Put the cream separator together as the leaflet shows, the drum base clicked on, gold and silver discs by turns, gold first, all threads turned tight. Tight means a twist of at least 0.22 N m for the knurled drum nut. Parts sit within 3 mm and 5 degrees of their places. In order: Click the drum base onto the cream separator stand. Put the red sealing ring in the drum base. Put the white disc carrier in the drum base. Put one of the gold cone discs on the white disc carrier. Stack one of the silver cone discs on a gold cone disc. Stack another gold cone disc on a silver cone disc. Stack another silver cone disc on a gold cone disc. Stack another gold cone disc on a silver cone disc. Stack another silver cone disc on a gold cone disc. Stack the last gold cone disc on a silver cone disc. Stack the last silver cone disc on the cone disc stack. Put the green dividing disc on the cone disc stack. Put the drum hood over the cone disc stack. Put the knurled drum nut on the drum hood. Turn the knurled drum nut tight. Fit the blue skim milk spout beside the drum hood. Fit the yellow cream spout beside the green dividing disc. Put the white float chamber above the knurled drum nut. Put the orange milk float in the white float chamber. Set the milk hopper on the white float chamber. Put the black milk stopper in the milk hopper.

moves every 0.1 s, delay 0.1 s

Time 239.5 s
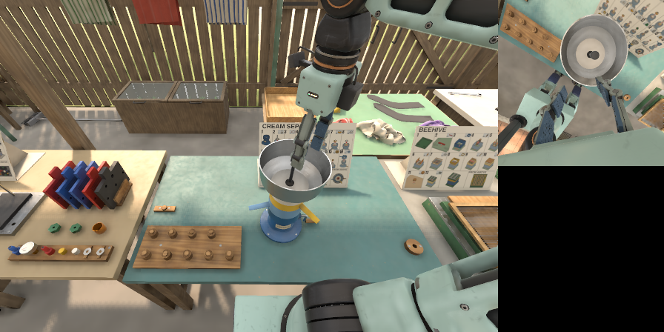C546 R531576335500600502568499574070e585518265

R500498496
hold
hold
hold
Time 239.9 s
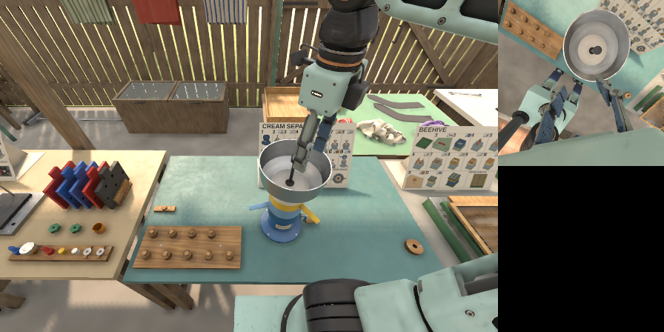C546 R531575332500600501568499574070e586518264

R499500500
hold
hold
hold
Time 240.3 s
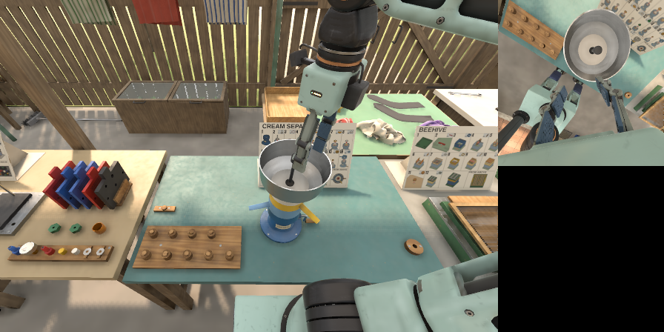C546 R531575332500600500568500574070e586518264

hold
hold
hold
hold
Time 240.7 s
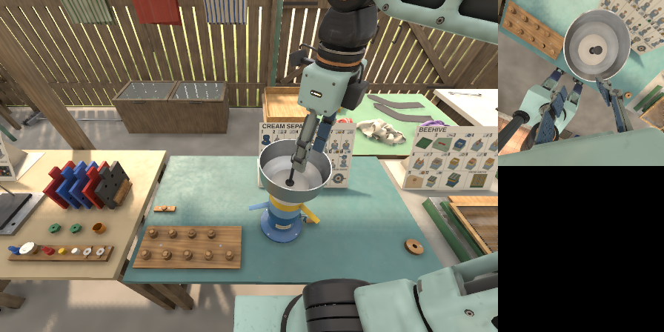C546 R531575332500600500568500574070e586518264

hold
hold
